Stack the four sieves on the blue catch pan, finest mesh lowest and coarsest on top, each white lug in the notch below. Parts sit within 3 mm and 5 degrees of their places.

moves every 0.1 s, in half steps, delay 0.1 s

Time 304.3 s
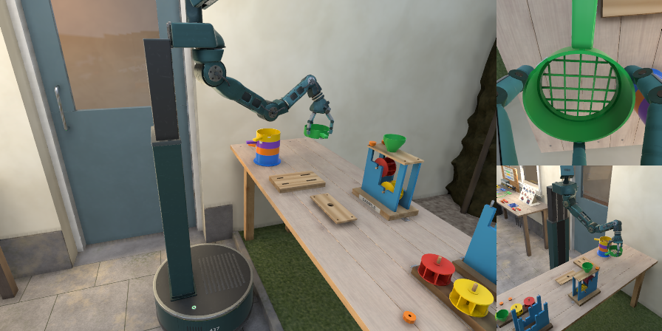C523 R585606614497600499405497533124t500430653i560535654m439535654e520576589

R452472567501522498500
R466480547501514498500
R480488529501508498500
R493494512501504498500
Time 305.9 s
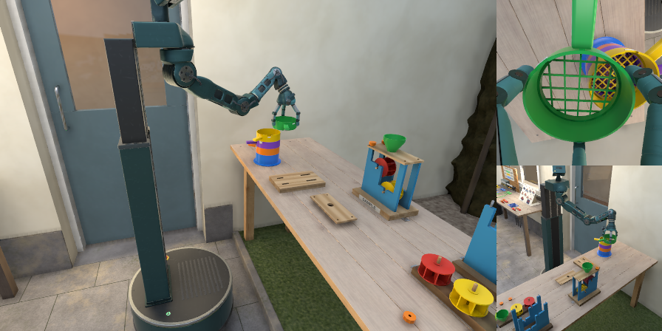C523 R543599620500600501413500548124t500430653i560535654m439535654e484572590

Ri481488501m518488502 B474500500
Ri481488501m518488502
Ri481488501m518488502
Ri481488502m518488502
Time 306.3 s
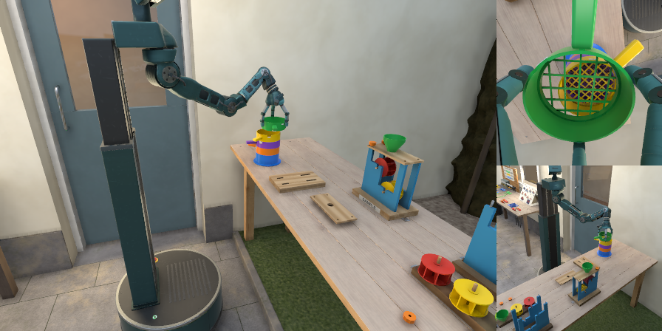C523 R531599617500600501412500548124t500430653i560535654m439535654e472572587

Ri481488502m518488502
Ri481488502m518488502
Ri481488501m518488502
Ri481488501m518488502
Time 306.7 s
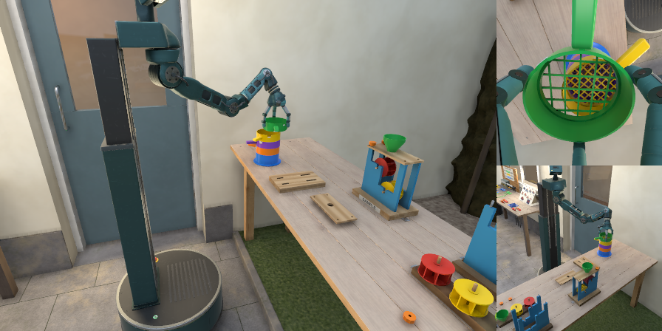C523 R533600617499600500412499548124t500430653i560535654m439535654e473572587

Ri482488501m518488502
Ri482488501m518488502
Ri482488501m518488502
Ri482487501m518488502
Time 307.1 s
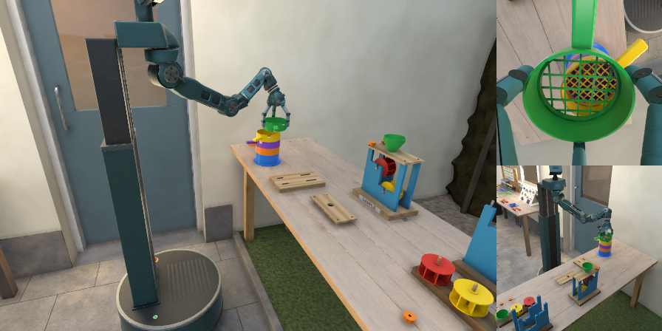C523 R533600617500600501412499548124t500430653i560535654m439535654e473572587

R494498504i482487501m518488502
R487498510500498500500i482487501m518488502
R477502521498496499500i482487501m518488502
R464510531i482487501m518488502
